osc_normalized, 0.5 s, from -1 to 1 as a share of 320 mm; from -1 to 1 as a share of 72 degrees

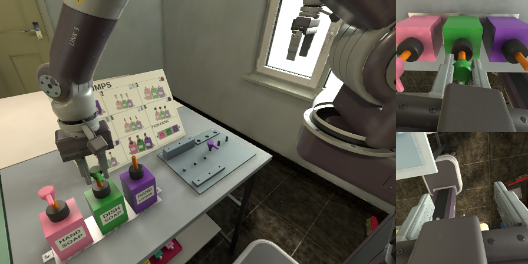R 349 -275 362, 0 0 -100, 0 -100 0, 94. L 428 470 169, -3 1 -100, -19 -98 0, 27. Base. Camera 35 536 519, 59 -59 -55, -68 -73 5

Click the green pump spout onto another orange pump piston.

[0.000, 0.000, 0.000, 0.000, 0.000, 0.000, -1.00, 0.000, 0.000, 0.000, -0.003, 0.000, 0.000, 0.17, 0.000, 0.000, 0.000]
